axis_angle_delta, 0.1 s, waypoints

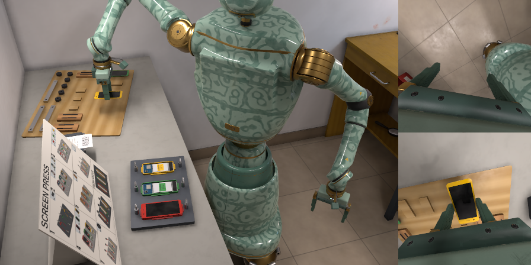R 243 -511 903, -1 0 -100, 85 53 0, 51. L 83 406 528, 1 0 -100, 0 -100 0, 110. Base. Camera 1240 459 1744, -69 -38 -61, -48 87 0

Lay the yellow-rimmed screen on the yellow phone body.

right position: 6.4 6.4 0.2; rotation: 0.02 -0.18 -0.98 2.1; gripper: 4.9
left position: 0.0 0.1 0.1; rotation: -0.20 0.96 0.19 0.5
base: 0.0 0.0 0.0
